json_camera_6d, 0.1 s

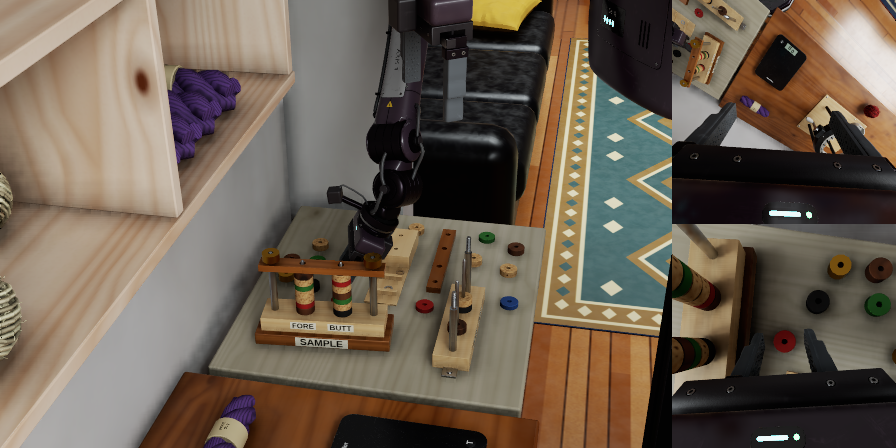R 8 98 1738, -46 77 44, -1 -50 86, 46. L 107 -151 1097, 4 86 50, 30 47 -83, 110. Base. Camera 1014, -4 -86 -50
{"right": {"position": [0.008, 0.098, 1.738], "rotation": [-0.887, -0.395, -0.241, -0.011, -0.502, 0.865], "gripper": 0.046}, "left": {"position": [0.107, -0.151, 1.097], "rotation": [0.952, -0.186, 0.245, 0.305, 0.470, -0.829], "gripper": 0.110}, "base": [0.000, 0.000, 0.000]}

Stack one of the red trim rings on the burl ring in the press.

{"right": {"position": [0.008, 0.108, 1.744], "rotation": [-0.887, -0.395, -0.241, -0.011, -0.502, 0.865], "gripper": 0.046}, "left": {"position": [0.107, -0.151, 1.097], "rotation": [0.952, -0.186, 0.244, 0.305, 0.470, -0.828], "gripper": 0.110}, "base": [0.000, 0.000, 0.000]}
